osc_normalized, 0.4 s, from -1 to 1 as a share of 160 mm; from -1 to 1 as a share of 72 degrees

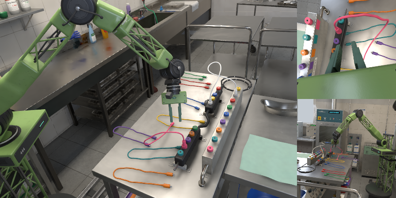R 915 23 159, 1 -51 -86, -100 0 -1, 28. Base. Camera 916 -822 829, -11 84 -53, 99 6 -12

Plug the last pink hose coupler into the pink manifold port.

[-0.244, 0.331, 0.302, 0.319, -0.114, -0.009, 0.46, 0.000, 0.000, 0.000]
